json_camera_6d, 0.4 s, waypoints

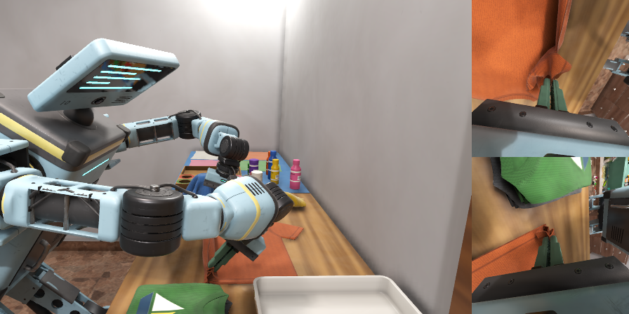R -51 258 756, -66 74 15, -75 -64 -17, 3. L -72 166 1007, -32 93 20, -95 -31 -10, 4. Base. Camera 455, 2 -98 -22
{"right": {"position": [-0.051, 0.258, 0.756], "rotation": [0.031, 0.219, -0.975, -0.754, -0.636, -0.166], "gripper": 0.003}, "left": {"position": [-0.072, 0.166, 1.007], "rotation": [0.030, 0.222, -0.975, -0.947, -0.307, -0.099], "gripper": 0.004}, "base": [0.000, 0.000, 0.000]}

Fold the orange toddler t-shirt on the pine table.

{"right": {"position": [-0.051, 0.259, 0.757], "rotation": [0.031, 0.218, -0.975, -0.753, -0.637, -0.166], "gripper": 0.005}, "left": {"position": [-0.100, 0.160, 1.009], "rotation": [0.095, 0.232, -0.968, -0.968, -0.206, -0.145], "gripper": 0.006}, "base": [0.000, 0.000, 0.000]}
